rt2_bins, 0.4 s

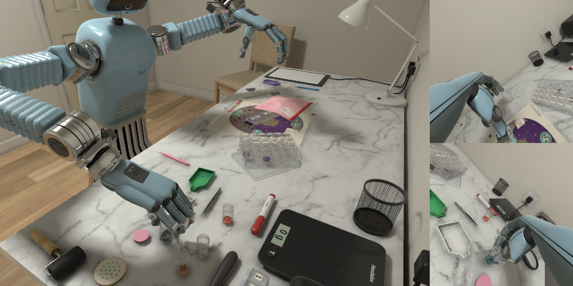R 624 -403 54, -7 -3 -100, 94 34 -7, 21, tips 16 69 128, 25 107 128, 6 106 127, -11 102 123, -27 104 106. L 580 160 275, 0 0 -100, -100 0 0, 108, tips 16 -23 126, 25 -155 127, 6 -155 127, -11 -156 122, -28 -156 103. Camera 918 -703 483, -44 74 -51, 86 51 1

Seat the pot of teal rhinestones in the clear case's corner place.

0 128 129 159 128 128 128 209 128 128 128 128 128 128 128 128 128 128 128 128 128 128 128 128 128 128 128 128 128 0 128 128 128 128 128 128 128 128 128 128 128 128 128 128 128
